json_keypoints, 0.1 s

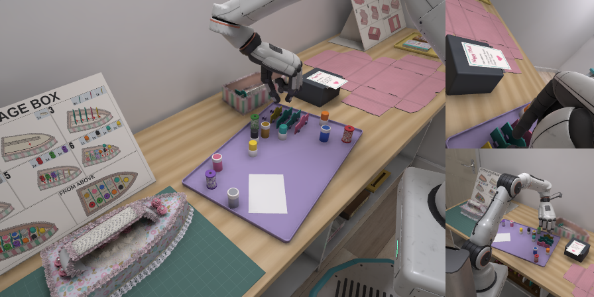R 533 -283 86, -10 -5 -99, -93 -35 11, 2, tips 21 50 176, 22 84 179, 8 62 106, -14 57 94, -30 56 85. Base. Camera 327 534 570, 36 -68 -64, -90 -42 -5
{"arm": {"points": [544.1, -276.8, 204.9, 542.9, -278.9, 84.4, 522.5, -286.6, 86.8], "thumb": [21.3, 49.7, 176.3], "index": [22.2, 83.9, 178.6], "middle": [8.5, 62.0, 105.7], "ring": [-13.9, 56.7, 93.8], "little": [-30.0, 55.8, 84.8]}, "base": [0.0, 0.0, 0.000]}

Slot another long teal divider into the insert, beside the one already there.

{"arm": {"points": [531.3, -275.2, 206.7, 529.2, -275.8, 86.3, 507.6, -280.0, 88.7], "thumb": [21.4, 49.2, 176.3], "index": [22.4, 84.5, 178.6], "middle": [8.3, 62.0, 105.8], "ring": [-14.0, 56.9, 93.5], "little": [-29.6, 55.8, 84.8]}}
